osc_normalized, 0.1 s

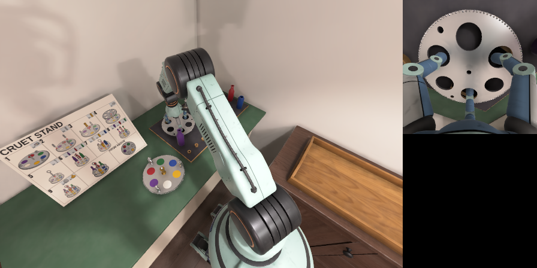R 527 -229 830, -5 -8 -100, -2 100 -8, 91, tips 0 -56 146, 46 26 147, -45 26 146. Base. Camera 23 153 1503, 41 -47 -78, -76 -65 0

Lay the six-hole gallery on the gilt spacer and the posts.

[0.002, -0.004, -0.013, 0.035, -0.024, 0.000, -0.26, 0.000, 0.000, 0.000, 0.000, 0.000, 0.000, 0.000, 0.000, 0.000, 0.000, 0.000, 0.000]
